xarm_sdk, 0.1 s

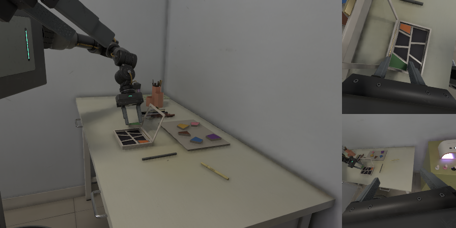R 502 -362 417, 57 60 -56, 73 -69 -1, 110. L 435 298 59, 29 -40 -87, -86 -51 -6, 49. Camera 652 -715 420, -5 95 -30, 100 7 6
right.set_servo_cartesian([502.1, -362.1, 416.8, -179.3, -55.8, 45.9])
right.set_gripper_position(850)
left.set_servo_cartesian([435.4, 297.5, 58.8, -176.3, -29.2, -61.2])
left.set_gripper_position(380)

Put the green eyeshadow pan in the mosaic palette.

right.set_servo_cartesian([501.8, -362.4, 416.7, -179.3, -55.8, 45.8])
left.set_servo_cartesian([434.0, 297.7, 48.7, -176.2, -29.2, -61.2])
left.set_gripper_position(340)
